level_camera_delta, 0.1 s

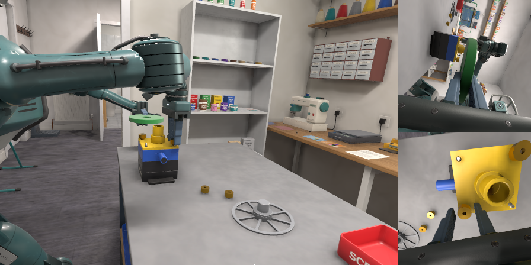R -65 194 733, 0 100 -1, -46 0 89, 36. L -222 183 1037, 34 -1 -94, 1 -100 1, 16. Base. Camera 323, 1 22 97, 100 -6 0

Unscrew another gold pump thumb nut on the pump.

R500500500500558500500 L500500500500500500498 B500500500
